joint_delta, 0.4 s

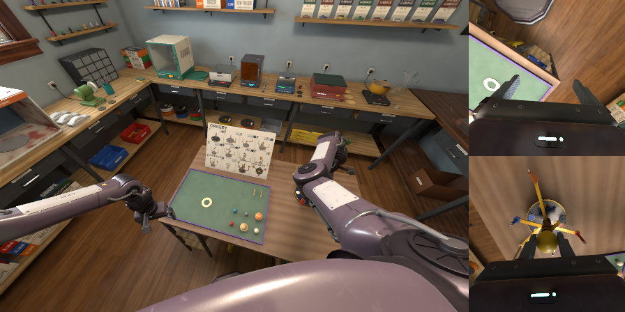R joints 52 12 69 46 79 -45 172, 446 -556 156, 0 1 -100, -80 60 1, 42. L joints 76 42 -113 87 -57 -9 135, 458 234 140, 0 0 -100, 0 100 0, 110. Torso joints 925. Base. Camera 132 -20 854, 64 -17 -75, -26 -97 0

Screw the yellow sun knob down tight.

R590504687510463695508490 L500498500497499502500500 B500500500
